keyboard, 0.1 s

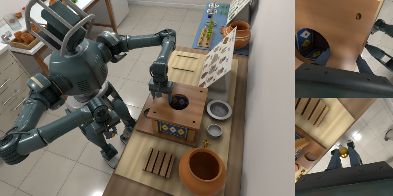R -236 747 405, 0 100 0, -81 0 -59, 27. L 6 751 597, 2 100 0, -94 2 35, 74. Base. Camera 955, -7 78 63, 100 9 0

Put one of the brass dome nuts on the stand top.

R> x26 L> f5 x10
